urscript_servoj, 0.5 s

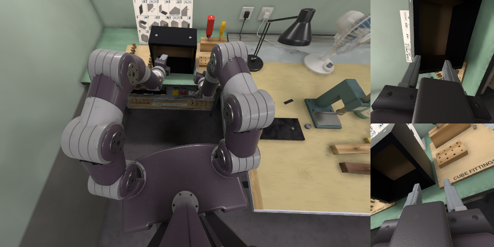R joints 0 29 45 95 8 -57 21, 593 -214 926, 92 -11 -37, -25 -90 -36, 48. L joints -21 27 36 89 5 -42 -100, 627 -11 1008, 90 -28 -33, -28 21 -94, 48. Torso joints 695. Base. Camera 2 -11 1548, 41 -7 -91, -18 -98 0
servoj([0.0007, 0.5000, 0.7939, 1.6506, 0.1325, -0.9979, 0.3652]) # right
rq_move(124) # right
servoj([-0.3624, 0.4657, 0.6237, 1.5483, 0.0929, -0.7346, -1.7408]) # left
rq_move(124) # left
set_torso([0.695])
set_base([0.000, 0.000, 0.0000])

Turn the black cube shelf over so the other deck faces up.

servoj([-0.1094, 0.8761, 0.7309, 1.2315, 0.3266, -1.2885, -0.0377]) # right
servoj([-0.4573, 0.8430, 0.5508, 1.1424, 0.3029, -0.9922, -1.7970]) # left
set_base([0.000, 0.000, -0.0001])
